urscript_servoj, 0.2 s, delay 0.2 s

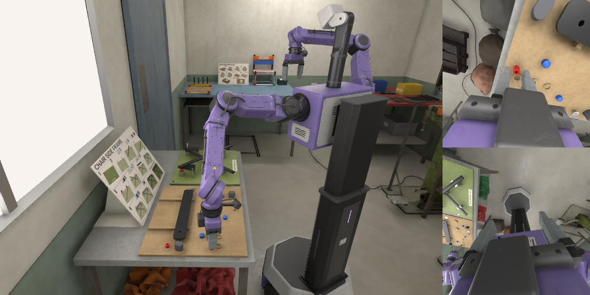R joints 151 24 72 99 2 -114 105, 356 -38 464, 0 0 -100, 0 -100 0, 94. L joints 149 74 -107 81 83 -63 -61, -135 697 44, 0 0 -100, 95 -32 0, 28. Torso joints 778. Base. Camera -743 992 702, 80 -43 -41, -47 -88 1
servoj([2.6293, 0.4188, 1.2558, 1.7305, 0.0428, -1.9917, 1.8351]) # right
rq_move(0) # right
servoj([2.6028, 1.2958, -1.8686, 1.4123, 1.4460, -1.0930, -1.0680]) # left
rq_move(178) # left
set_torso([0.778])
set_base([0.000, 0.000, 0.0000])

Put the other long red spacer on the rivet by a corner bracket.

servoj([2.6293, 0.4198, 1.2557, 1.7313, 0.0425, -1.9916, 1.8349]) # right
servoj([2.6056, 1.3282, -1.8468, 1.3887, 1.4391, -1.0599, -1.0751]) # left
set_base([0.000, 0.000, -0.0006])
